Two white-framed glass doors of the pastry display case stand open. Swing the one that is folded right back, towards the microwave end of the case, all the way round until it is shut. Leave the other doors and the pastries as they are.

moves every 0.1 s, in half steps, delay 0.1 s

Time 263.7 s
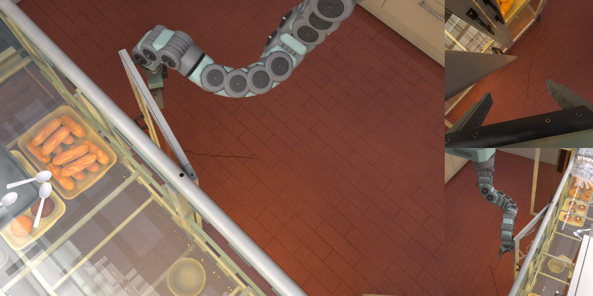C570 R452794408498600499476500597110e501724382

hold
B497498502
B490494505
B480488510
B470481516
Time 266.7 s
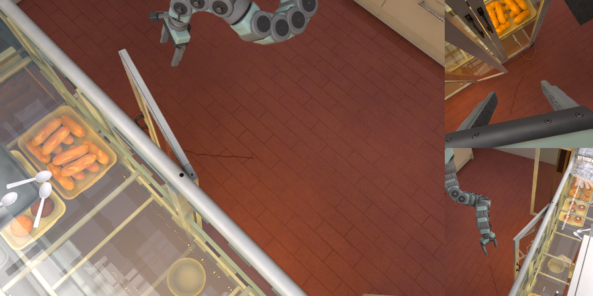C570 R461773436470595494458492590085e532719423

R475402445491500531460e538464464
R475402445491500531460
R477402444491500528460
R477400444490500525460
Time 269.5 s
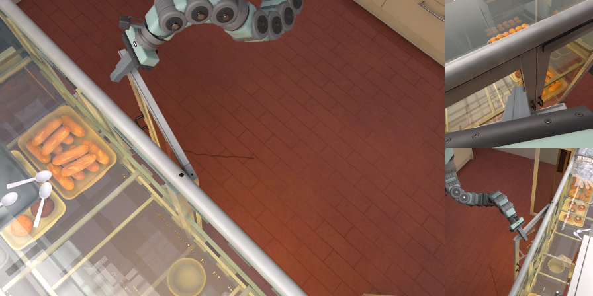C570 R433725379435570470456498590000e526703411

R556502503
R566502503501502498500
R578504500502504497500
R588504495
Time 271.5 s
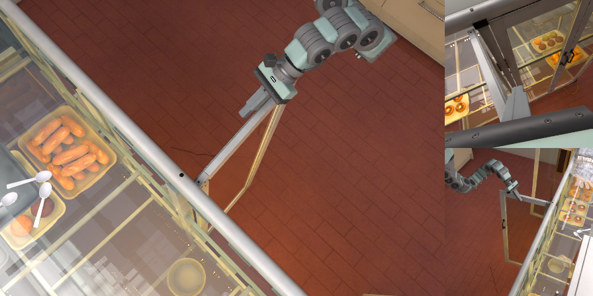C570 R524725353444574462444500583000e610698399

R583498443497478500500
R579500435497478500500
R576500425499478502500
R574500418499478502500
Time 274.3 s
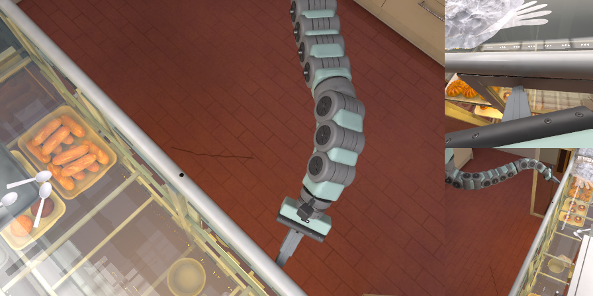C570 R543725258467564431410500543000e568683364

R513500515500502500540
R531500532500504500540
R547502547500506500540
R551502555500508500540
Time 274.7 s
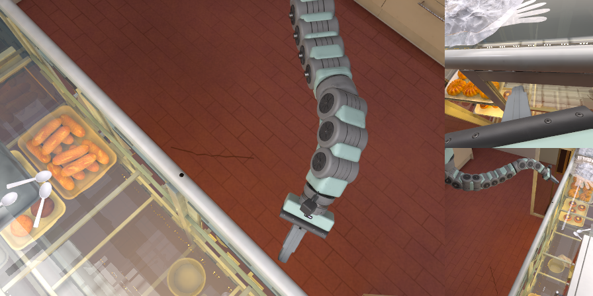C570 R547725262466564431410500544000e574691368

R556502561500510500540
R558500563502512501540
R553500559502510501540
R548500552502510501540
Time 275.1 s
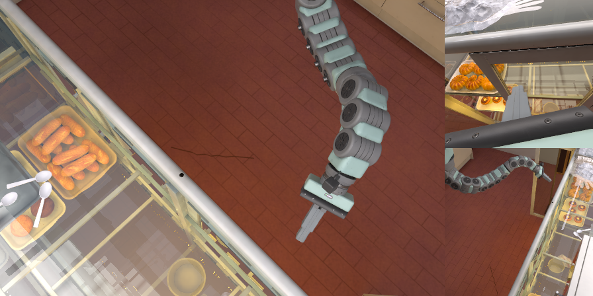C570 R558725274463564433413500549000e588698374

R541500545502508501540
R537500537500508500540
R528502532502506501540
R523498526502504501540
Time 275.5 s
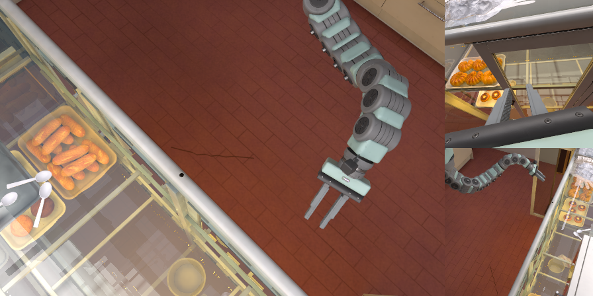C570 R568725284459564435416501554039e604702382

R512498514500504500540
R506502505500502500540
R500502500502500501540
R500502500502500501539
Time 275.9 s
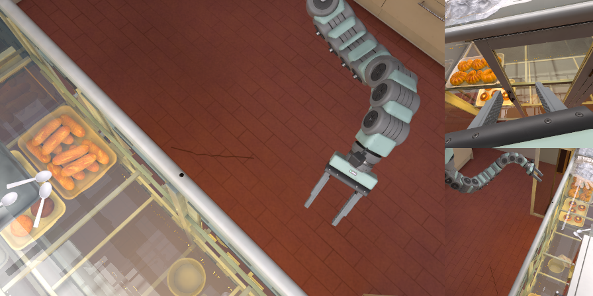C570 R570725287458564436417500556071e606703383

hold
hold
hold
hold
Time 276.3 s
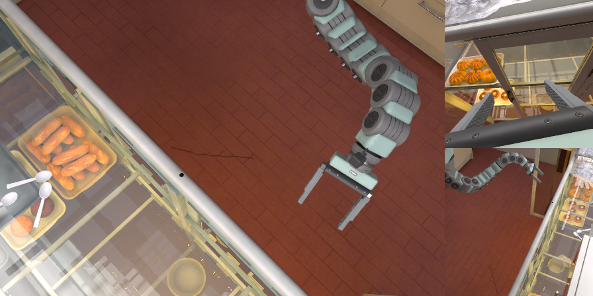C570 R570725287457564437417500556107e606703383

hold
hold
hold
hold
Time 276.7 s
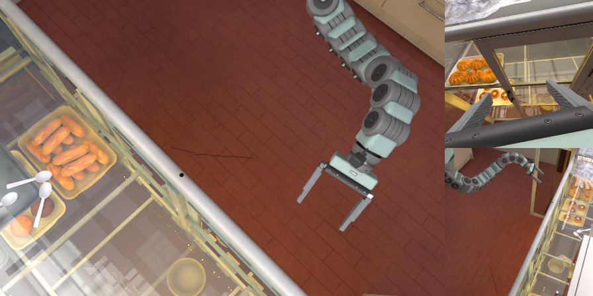C570 R570725287457564437417500556110e606703383

hold
hold
hold
hold
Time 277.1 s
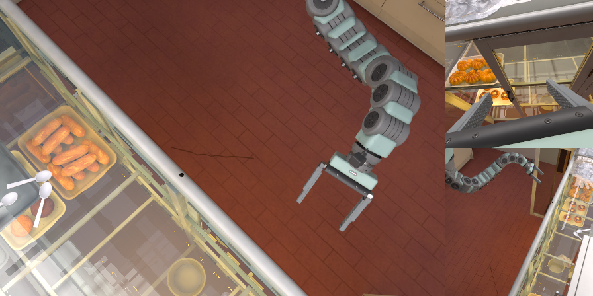C570 R570725287457564437417500556110e606703383

done
